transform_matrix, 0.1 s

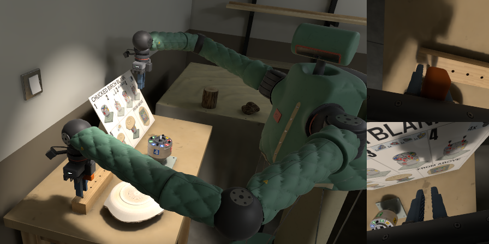R 707 -358 241, 0 0 -100, -43 -90 0, 14. L 931 177 78, 0 0 -100, -41 -91 0, 19. Camera 823 977 739, -22 -87 -45, -98 20 10
right matrix: 0.903 -0.430 -0.004 0.707 -0.430 -0.903 -0.003 -0.358 -0.003 0.004 -1.000 0.241; gripper: 0.014
left matrix: 0.913 -0.409 -0.002 0.931 -0.409 -0.913 0.002 0.177 -0.003 -0.001 -1.000 0.078; gripper: 0.019

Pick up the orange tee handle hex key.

right matrix: 0.903 -0.430 -0.004 0.707 -0.430 -0.903 -0.002 -0.358 -0.002 0.003 -1.000 0.241
left matrix: 0.919 -0.393 -0.003 0.928 -0.393 -0.919 0.003 0.174 -0.004 -0.002 -1.000 0.105; gripper: 0.000
